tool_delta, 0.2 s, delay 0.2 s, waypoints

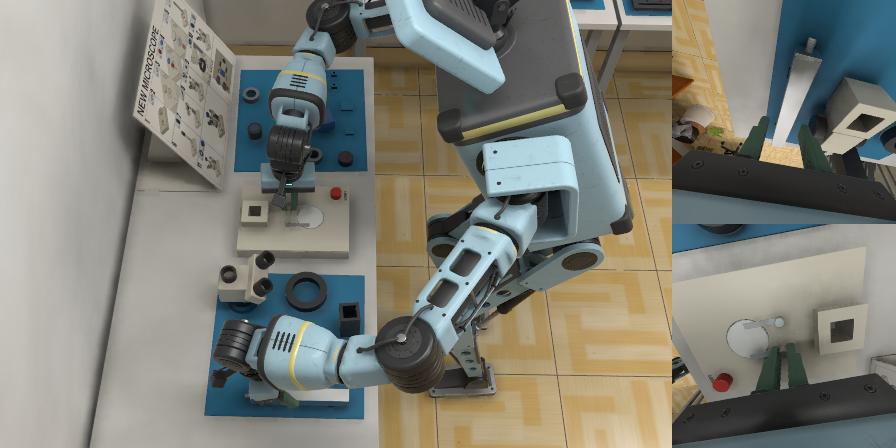R -93 1525 1051, -2 100 0, -100 -2 -5, 11. L -73 1518 619, 42 91 -1, 2 0 100, 42. Base. Camera 1585, 1 84 55, 100 -1 0

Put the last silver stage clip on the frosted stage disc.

R497502502500500500490 L500501501 B500500500
